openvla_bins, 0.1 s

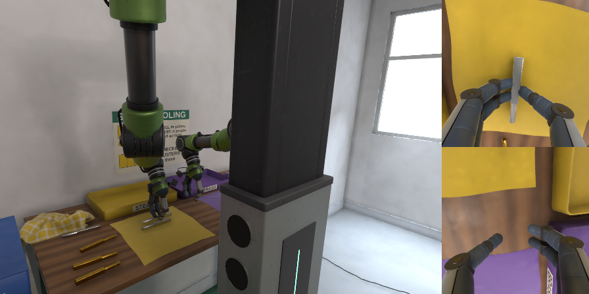R -127 216 1166, -10 96 26, -66 -26 71, 39, tips 0 -29 145, 12 28 147, -12 28 147. L -233 258 989, -4 98 21, 67 18 -72, 7, tips 0 13 144, 12 -12 146, -12 -12 146. Base. Camera 1344, 4 -98 -21

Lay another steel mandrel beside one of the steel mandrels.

128 128 128 128 128 128 79 128 128 128 128 128 128 128 128 128 128 129 128 128 128 128 0 128 128 128 128 128 128 128 128 128 128 128 128
